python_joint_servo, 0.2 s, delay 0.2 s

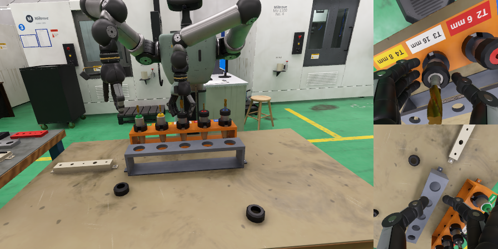R joints 131 28 -134 86 -70 36 -69, 597 -258 268, 0 1 -100, -87 -49 -1, 23, tips 0 -21 145, 23 103 129, 0 20 147, -23 103 129. L joints 115 4 -106 114 -67 17 84, 384 -46 167, 0 -1 -100, 45 89 -1, 56, tips 0 37 145, 23 -35 147, 0 -36 147, -23 -35 147. Torso joints 676. Base. Camera 1265 -28 450, -93 0 -36, 2 100 -5
right.servo_j([2.282, 0.497, -2.339, 1.501, -1.225, 0.637, -1.209])
right.gripper.move(0.023)
right.move_thumb(0.000, -0.021, 0.145)
right.move_index(0.023, 0.103, 0.129)
right.move_middle(0.000, 0.020, 0.147)
right.move_ring(-0.023, 0.103, 0.129)
left.servo_j([2.006, 0.070, -1.843, 1.992, -1.167, 0.294, 1.459])
left.gripper.move(0.056)
left.move_thumb(0.000, 0.037, 0.145)
left.move_index(0.023, -0.035, 0.147)
left.move_middle(0.000, -0.036, 0.147)
left.move_ring(-0.023, -0.035, 0.147)
torso.move(0.676)
base.move(0.000, 0.000, 0.000)

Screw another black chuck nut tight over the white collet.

right.move_thumb(0.000, -0.022, 0.145)
right.move_index(0.023, 0.102, 0.129)
left.servo_j([2.006, 0.070, -1.843, 1.993, -1.167, 0.294, 1.457])
left.gripper.move(0.031)
left.move_thumb(0.000, 0.025, 0.143)
left.move_index(0.023, -0.027, 0.146)
left.move_middle(0.000, -0.027, 0.146)
left.move_ring(-0.023, -0.027, 0.146)
